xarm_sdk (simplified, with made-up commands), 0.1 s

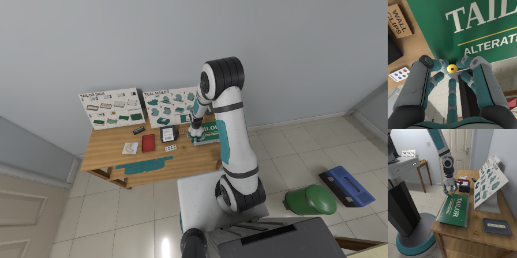R 493 59 885, 0 0 -100, -95 -32 0, 38, tips 0 -26 147, 26 -8 147, 16 22 147, -16 22 147, -25 -8 147. Base. Head -11 55. Camera 13 173 1713, 56 -11 -82, -20 -98 0
arm.set_servo_cartesian([493.2, 59.4, 885.1, 179.8, 0.3, -71.6])
arm.set_gripper_position(202)
arm.move_thumb(0.0, -26.5, 146.7)
arm.move_index(25.7, -8.1, 146.9)
arm.move_middle(16.2, 21.8, 146.6)
arm.move_ring(-15.8, 21.7, 146.9)
arm.move_little(-25.4, -8.5, 147.0)
base.move(0.0, 0.0, 0.0)
head.move(-11.5, 55.2)

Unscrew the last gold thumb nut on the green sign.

arm.set_servo_cartesian([493.0, 59.5, 878.3, 180.2, 0.0, -70.6])
arm.set_gripper_position(152)
arm.move_thumb(0.0, -21.5, 146.7)
arm.move_index(19.7, -6.1, 146.9)
arm.move_middle(13.2, 17.9, 146.6)
arm.move_ring(-12.8, 16.7, 146.9)
arm.move_little(-19.4, -6.5, 147.0)
